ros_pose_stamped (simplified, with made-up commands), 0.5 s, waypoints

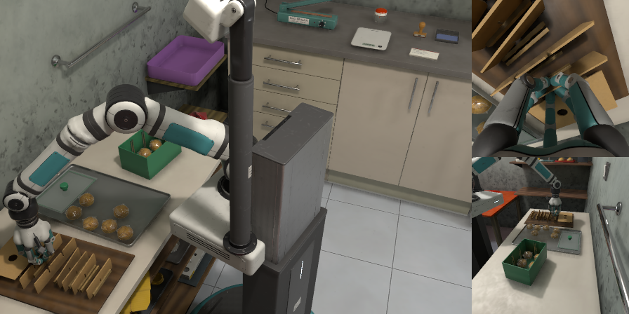R 508 431 52, 0 0 -100, 96 27 0, 12, tips 0 -12 146, 14 -5 146, 8 12 147, -9 12 146, -14 -5 146. Base. Camera -548 920 1223, 45 -65 -62, -82 -57 0
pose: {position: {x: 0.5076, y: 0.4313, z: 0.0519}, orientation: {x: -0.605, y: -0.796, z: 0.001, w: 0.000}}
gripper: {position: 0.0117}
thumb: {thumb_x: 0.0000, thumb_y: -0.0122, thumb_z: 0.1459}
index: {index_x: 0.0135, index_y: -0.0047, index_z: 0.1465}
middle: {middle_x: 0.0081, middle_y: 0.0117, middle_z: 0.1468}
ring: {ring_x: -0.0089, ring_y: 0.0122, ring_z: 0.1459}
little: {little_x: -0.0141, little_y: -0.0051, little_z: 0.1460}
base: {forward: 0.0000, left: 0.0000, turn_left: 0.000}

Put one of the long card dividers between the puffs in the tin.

pose: {position: {x: 0.5078, y: 0.4317, z: 0.0605}, orientation: {x: -0.605, y: -0.796, z: 0.001, w: 0.000}}
gripper: {position: 0.0000}
thumb: {thumb_x: 0.0000, thumb_y: -0.0109, thumb_z: 0.1454}
index: {index_x: 0.0098, index_y: -0.0028, index_z: 0.1441}
middle: {middle_x: 0.0059, middle_y: 0.0081, middle_z: 0.1443}
ring: {ring_x: -0.0068, ring_y: 0.0093, ring_z: 0.1446}
little: {little_x: -0.0106, little_y: -0.0040, little_z: 0.1439}
base: {forward: -0.0001, left: -0.0001, turn_left: 0.000}
